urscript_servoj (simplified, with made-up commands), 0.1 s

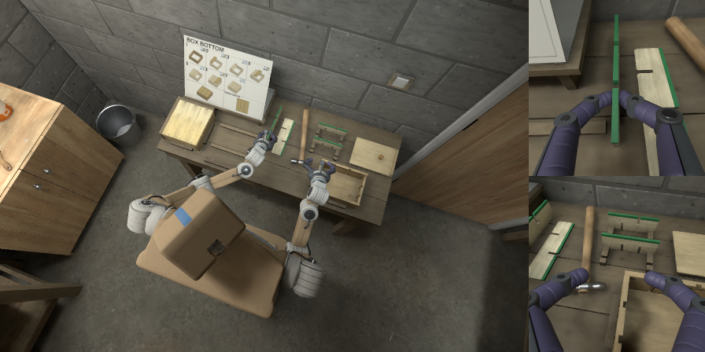R joints 11 -7 -7 120 12 -75 74, 520 -213 156, 81 12 -57, 14 -99 0, 60, tips 0 -39 138, 0 38 139. L joints 39 -10 -49 54 29 -46 116, 622 56 49, 82 0 -57, 0 -100 0, 0, tips 0 7 145, 0 -9 146. Torso joints 527. Base. Camera -4 -161 1385, 29 12 -95, 35 -94 -1
right: servoj([0.1952, -0.1270, -0.1142, 2.0860, 0.2066, -1.3089, 1.2841])
right: rq_move(133)
right: set_thumb([0.000, -0.039, 0.138])
right: set_index([0.000, 0.038, 0.139])
left: servoj([0.6812, -0.1708, -0.8634, 0.9494, 0.5032, -0.8113, 2.0181])
left: rq_move(255)
left: set_thumb([0.000, 0.007, 0.145])
left: set_index([0.000, -0.009, 0.146])
set_torso([0.527])
set_base([0.000, 0.000, 0.0000])

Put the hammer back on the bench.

right: servoj([0.1955, -0.1267, -0.1146, 2.0876, 0.2068, -1.3103, 1.2844])
right: set_index([0.000, 0.038, 0.138])
left: servoj([0.6829, -0.1692, -0.8546, 0.9501, 0.4907, -0.8096, 2.0165])
left: set_thumb([0.000, -0.019, 0.129])
left: set_index([0.000, 0.029, 0.120])
set_base([0.000, 0.000, -0.0003])
